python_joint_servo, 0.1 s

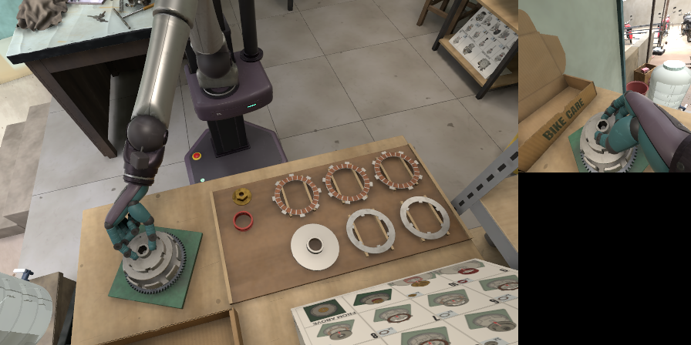R joints 14 23 -16 95 -12 6 80, 641 -274 100, 71 15 -69, 21 -98 1, 12, tips 15 29 124, 16 66 125, 6 45 62, -10 43 56, -22 42 51. Torso joints 476. Camera 911 -68 689, -53 11 -84, 29 95 -6
arm.servo_j([0.240, 0.405, -0.278, 1.658, -0.209, 0.111, 1.396])
arm.gripper.move(0.012)
arm.move_thumb(0.015, 0.029, 0.124)
arm.move_index(0.016, 0.066, 0.125)
arm.move_middle(0.006, 0.045, 0.062)
arm.move_ring(-0.010, 0.043, 0.056)
arm.move_little(-0.022, 0.042, 0.051)
torso.move(0.476)

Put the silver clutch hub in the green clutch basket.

arm.servo_j([0.235, 0.409, -0.284, 1.664, -0.208, 0.101, 1.398])
arm.gripper.move(0.000)
arm.move_thumb(0.017, 0.043, 0.120)
arm.move_index(0.017, 0.052, 0.121)
arm.move_ring(-0.011, 0.042, 0.056)
